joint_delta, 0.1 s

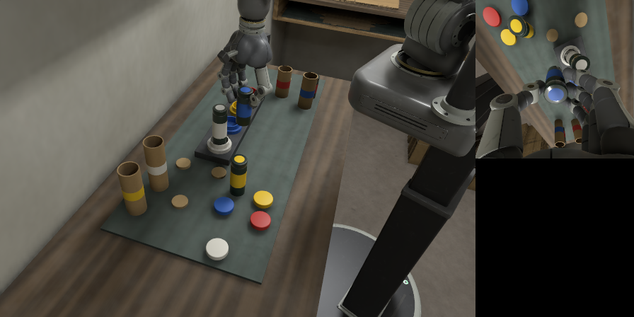R joints -64 21 -30 128 8 39 14, 389 250 227, 1 0 -100, 100 -7 1, 37, tips 0 -30 176, 30 23 177, 0 30 179, -30 23 177. Torso joints 912. Base. Camera -108 875 720, 47 -58 -67, -75 -67 5

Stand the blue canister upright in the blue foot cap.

R583538518473521488427485t500507498i500501500m500489497r500500500 B500500500
